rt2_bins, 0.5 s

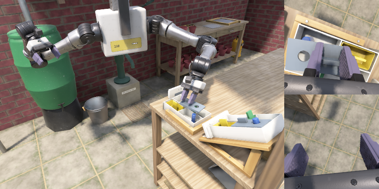R 273 -447 307, 49 42 -76, 68 -73 4, 94. L 636 148 120, 22 -47 -86, -90 -43 0, 31. Base. Camera 1256 -259 624, -81 24 -54, 32 95 -6

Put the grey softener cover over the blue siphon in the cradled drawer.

0 128 128 128 128 128 128 0 136 119 113 128 127 96 252 128 128 128
